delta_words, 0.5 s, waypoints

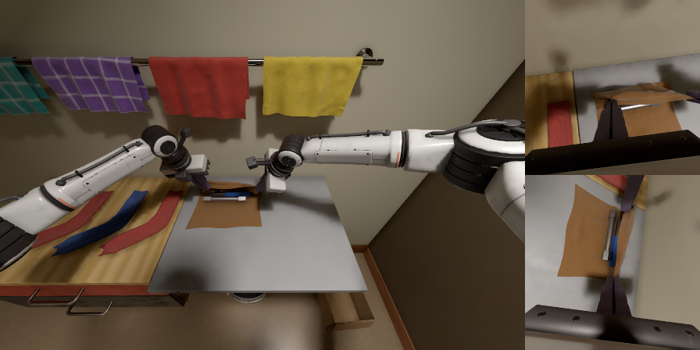R -9 459 443, -31 87 38, -1 -40 92, 2. L -209 460 451, 13 93 34, 99 -13 -4, 2. Base. Head 0 42. Camera 1298, 0 67 74, 100 0 0

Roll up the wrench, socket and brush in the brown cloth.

R left 1 down 14 near 23 tipaway 5 close 2 L left 1 down 9 near 18 tipaway 5 close 2 B500500500
